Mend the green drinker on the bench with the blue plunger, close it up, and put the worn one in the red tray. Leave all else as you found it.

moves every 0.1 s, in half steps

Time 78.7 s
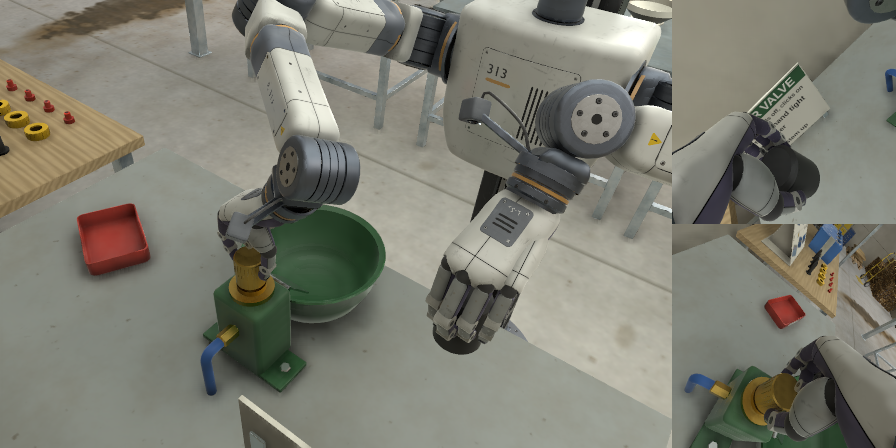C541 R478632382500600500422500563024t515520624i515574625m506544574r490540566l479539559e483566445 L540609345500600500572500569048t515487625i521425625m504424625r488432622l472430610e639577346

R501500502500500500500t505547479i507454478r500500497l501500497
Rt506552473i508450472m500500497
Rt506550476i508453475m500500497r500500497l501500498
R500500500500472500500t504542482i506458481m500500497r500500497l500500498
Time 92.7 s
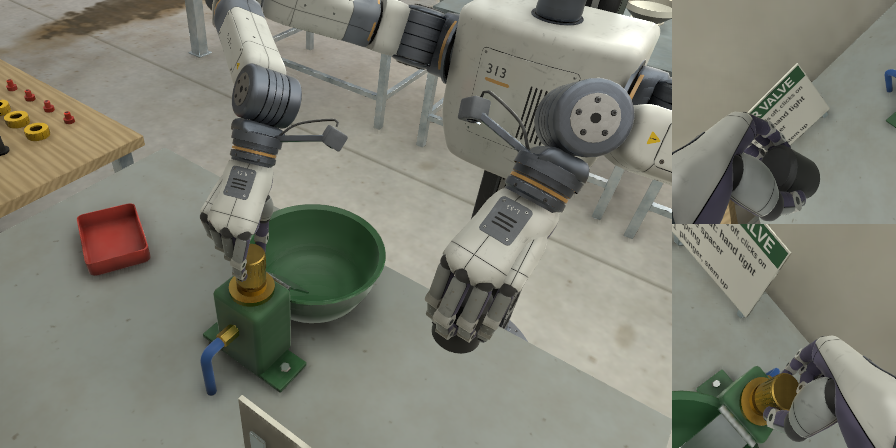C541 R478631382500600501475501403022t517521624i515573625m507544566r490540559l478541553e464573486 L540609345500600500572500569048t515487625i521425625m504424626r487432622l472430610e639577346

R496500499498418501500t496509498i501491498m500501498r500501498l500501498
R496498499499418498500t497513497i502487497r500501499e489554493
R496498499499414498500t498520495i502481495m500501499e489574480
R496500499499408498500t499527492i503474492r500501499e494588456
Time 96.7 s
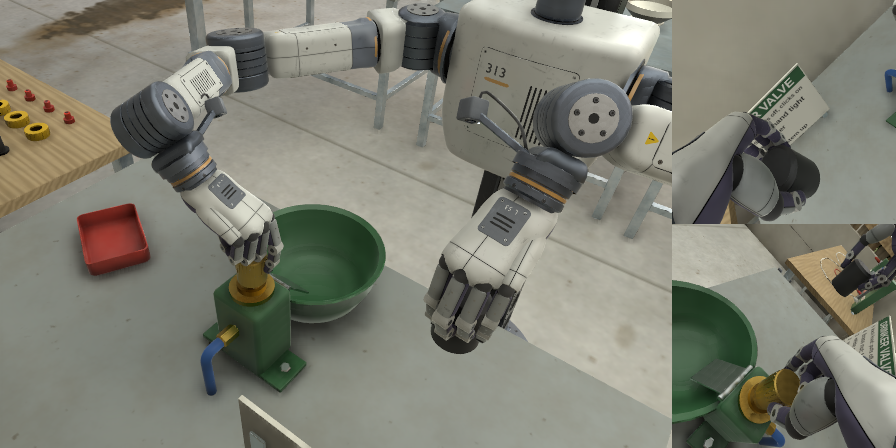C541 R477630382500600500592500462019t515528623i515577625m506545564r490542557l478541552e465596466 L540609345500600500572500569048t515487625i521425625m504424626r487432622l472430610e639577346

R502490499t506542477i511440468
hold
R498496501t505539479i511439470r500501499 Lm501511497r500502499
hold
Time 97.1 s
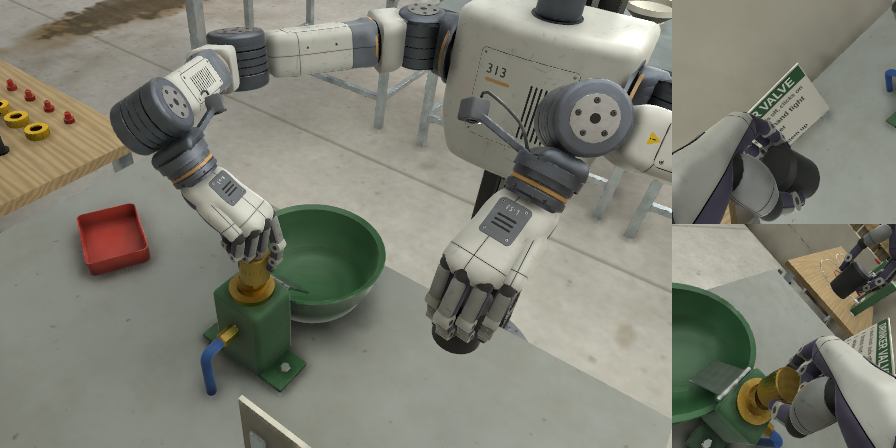C541 R478629382500600500593500462017t516531623i514581624m506545563r490543556l478542551e465596466 L540609345500600500572500569048t514487624i521425625m504424626r488431622l472430610e639577346

hold
hold
R502486499500510500500
R500474500500518500500
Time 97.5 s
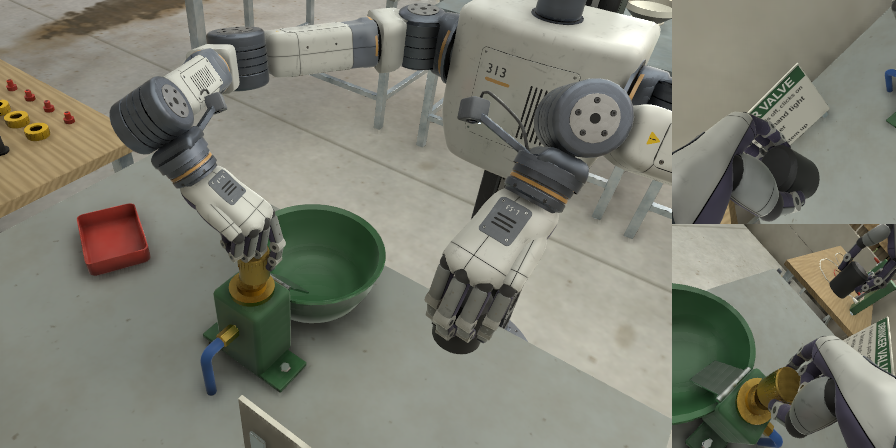C541 R478628382500600500592500460017t516531623i514581624m506545563r490543556l478542551e465596466 L540609345500600500572500569048t514487624i521425625m504424626r488432621l472430610e639577346

R501466502500522500500t504539480i511440471
R501466502500524500500
R500466500500526500500
R498466501500526500500
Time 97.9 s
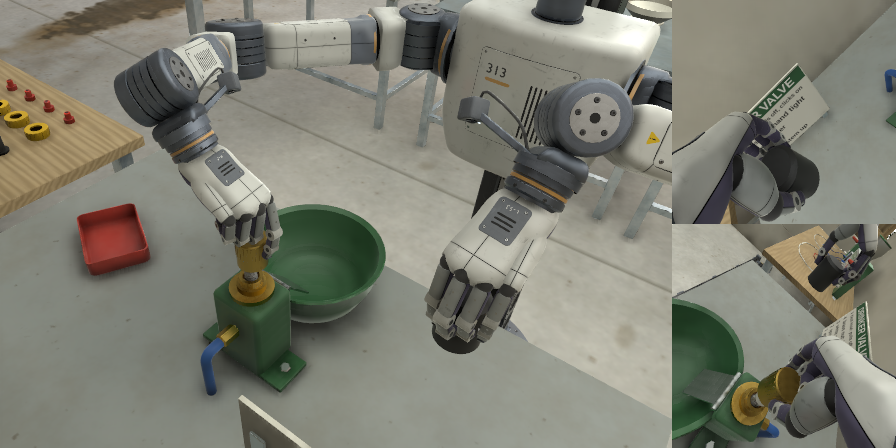C541 R478621382500600500583500445017t515531623i514581624m506545563r490543556l478542551e464593470 L540609345500600500572500569048t514487624i521425625m504424626r488432621l472430610e639577346

R496470501499524498500
R489472504499524498500e495484518 Lt502474495
R475480508500524500500e495486525
R460488513500526500500e494490527
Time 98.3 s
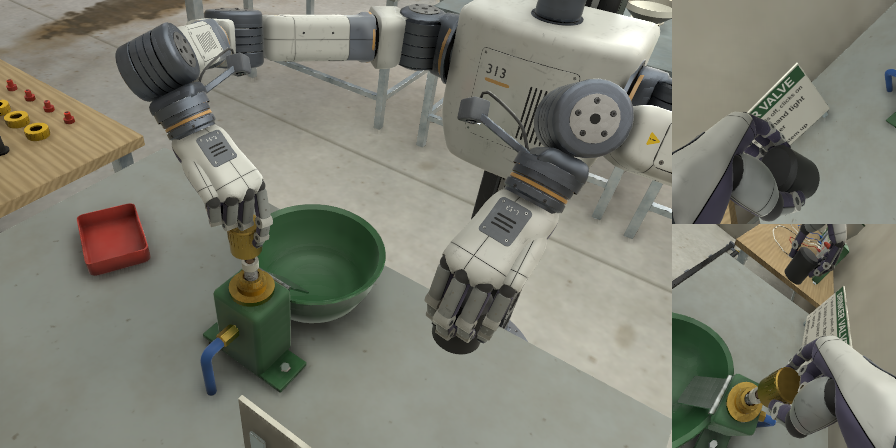C541 R475616383500600500572500431017t515530623i514581624m506545563r490543556l478542551e463590474 L540609345500600500572500569048t514487624i521425625m504424626r488432621l472430610e639577346

R432502522500532500500e492496540
R409512530500534500500
R397518533500534500500
R395520532500536500500
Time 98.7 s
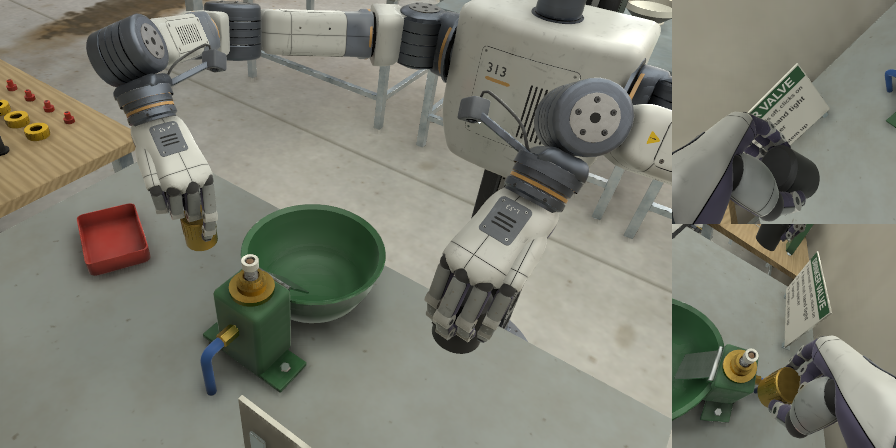C541 R458618388501600500554500416017t515530623i514581624m506545563r490543556l478542551e461590482 L540609345500600500572500569048t514487624i521425625m504424625r488432621l472430610e639576346

R399524531500538500500
R407532530501538502500
R416542527501538502500e500510532
R432552522499538503500e498510532
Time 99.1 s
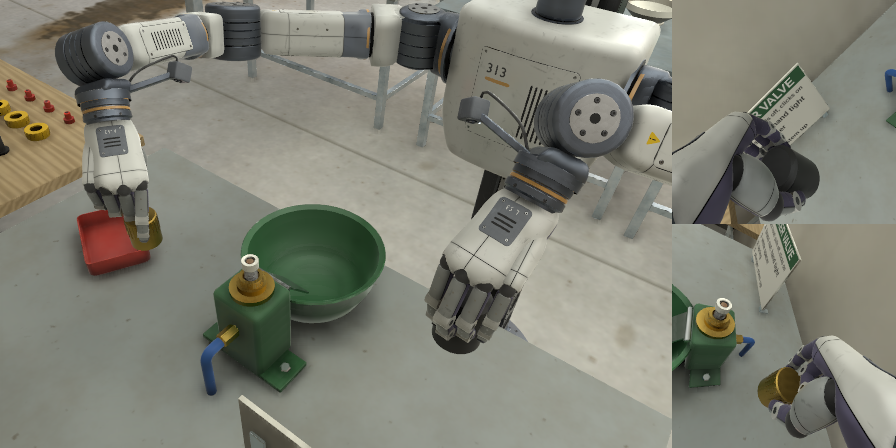C541 R438625394501600500529500404017t515530623i514581624m506545563r490543556l478542551e461593488 L540609345500600500572500569048t514487624i521425625m504424625r488432621l472430610e639577346

R451554516498538501500
R466558511500538500500
R475564508500538500500t504539480
R481570506501540502500
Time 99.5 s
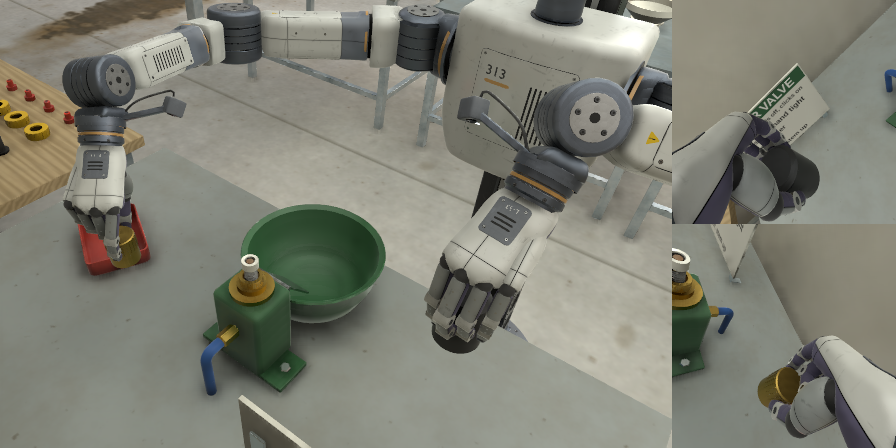C541 R429637396501600500501500400017t515530623i514581624m506545563r490543556l478542551e460597494 L540609345500600500572500569048t514487624i521425625m504424625r488432621l472430610e638577346

R490578503501540502500
R496580501498538501500
R500582500498538501500e502518512
R500582500500538500500e501512504
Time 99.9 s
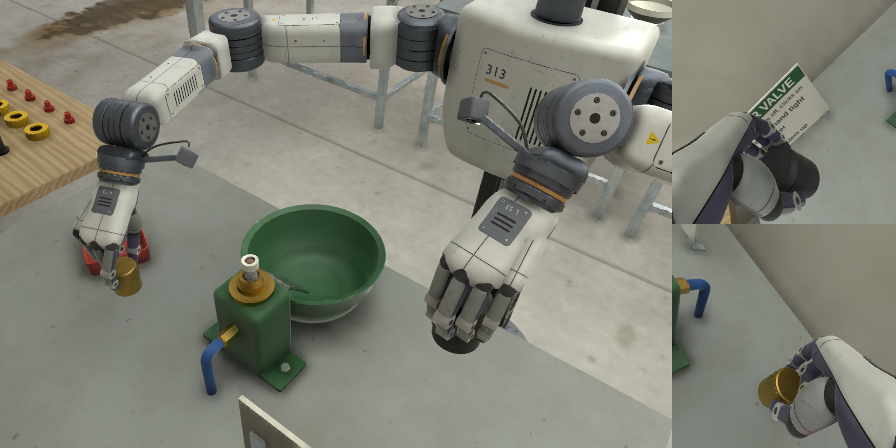C541 R428652397500600500476500403017t514531623i514581624m506545563r490543556l478542551e460601497 L540609345500600500572500569048t514487624i521425625m504424625r488432621l472430610e638577346

R502578499500536500500
R502570499500532500500
R502552499500524500500
R500538500500518500500
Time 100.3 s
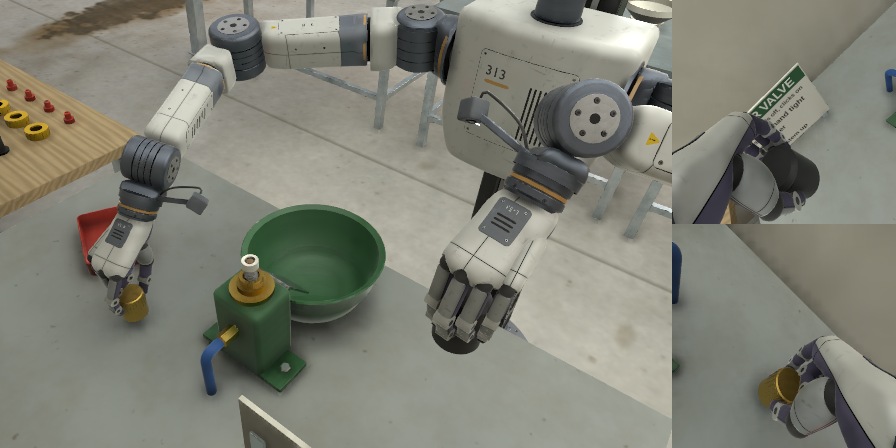C541 R428669397500600500452500412017t514531623i514581624m506545563r490543556l478542551e461604496 L540609345500600500572500569048t514487624i521425625m504424625r488432621l472430610e638577346

R500522500
R500514500t503530487i508452483 Lt503474495
Rt501511497i502482498
R500504500t500499500i500501500
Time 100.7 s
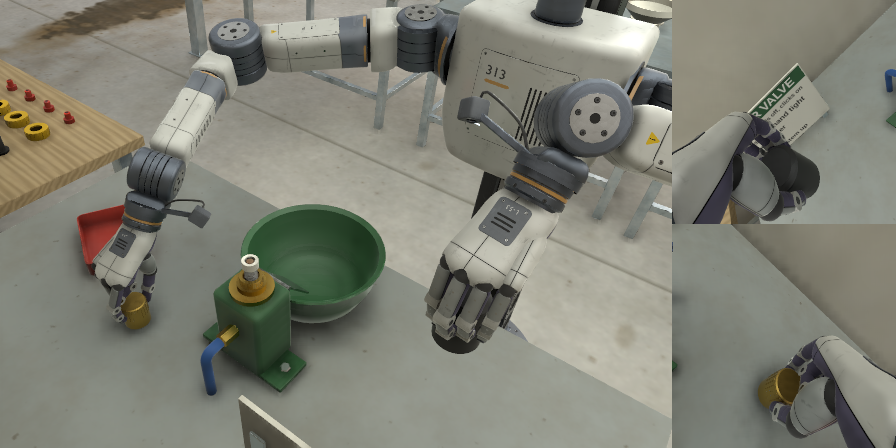C541 R428673397500600500449500414019t513527624i514578624m506545563r490543556l478542551e461606495 L540609345500600500572500569048t515487625i521425625m504424625r488432621l472430610e638577346

Rt501500499i500506500
Rt501499499i500508500
Rt501484500i501510500m500499505r500498503l501498503
Rt501481501i501506501m500498507r500499503l500499503
